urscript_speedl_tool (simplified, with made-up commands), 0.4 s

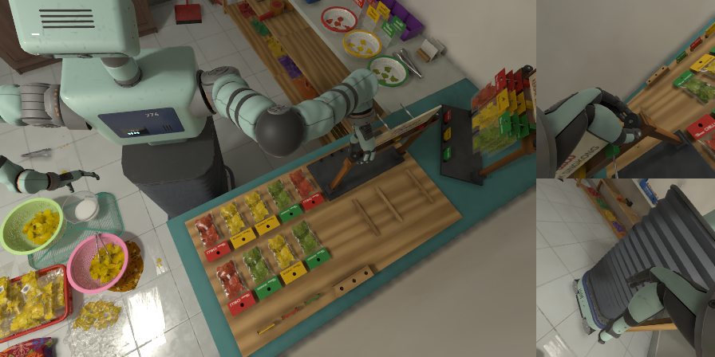R -694 1007 412, 0 100 -1, 77 1 63, 81, tips 13 -10 103, 18 89 104, 3 90 105. L 284 668 376, 0 100 0, -55 0 83, 24, tips 14 -21 104, 18 -58 105, 3 -57 105. Base. Camera 1749, 4 91 41, 100 -4 0

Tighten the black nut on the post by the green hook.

right: speedl(in_tool([-0.001, 0.000, 0.000, 0.00, 0.00, 0.00]), a=5)
right: rq_move(0)
right: set_thumb([0.000, 0.000, 0.000])
right: set_index([0.000, 0.000, 0.000])
right: set_middle([0.000, 0.000, 0.000])
left: speedl(in_tool([0.001, -0.005, 0.000, 0.01, 0.00, 1.88]), a=5)
left: rq_move(233)
left: set_thumb([0.000, -0.011, -0.006])
left: set_index([-0.002, 0.008, -0.004])
left: set_middle([0.000, 0.008, -0.002])
set_base([0.000, 0.000, 0.000])
